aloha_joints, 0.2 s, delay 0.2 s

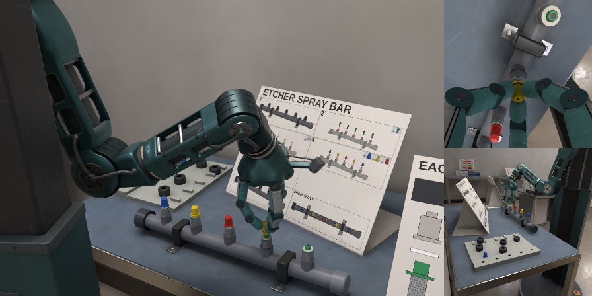R joints 93 9 110 34 -96 130, 119 -371 113, 0 0 -100, -84 54 0, 10, tips 0 -13 152, 11 7 152, -12 7 152. Torso joints 744. Base. Camera -610 -416 556, 92 15 -37, 14 -99 -6
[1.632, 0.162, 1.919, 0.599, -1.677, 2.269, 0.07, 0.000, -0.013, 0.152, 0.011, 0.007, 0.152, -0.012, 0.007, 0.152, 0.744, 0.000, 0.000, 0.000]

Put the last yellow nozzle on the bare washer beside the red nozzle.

[1.631, 0.147, 1.894, 0.597, -1.642, 2.245, 0.00, 0.000, -0.005, 0.149, 0.001, 0.000, 0.146, -0.001, 0.001, 0.146, 0.743, 0.000, 0.000, 0.000]
